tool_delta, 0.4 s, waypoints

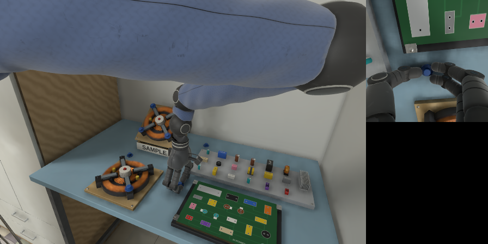R -4 576 627, 0 100 0, -53 0 -85, 17, tips 0 -22 159, 15 18 160, -15 17 160. Base. Camera 583, 1 44 90, 100 -1 0

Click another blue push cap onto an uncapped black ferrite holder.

R500500488500500500485t500507497i500494498m500495498 B500500500
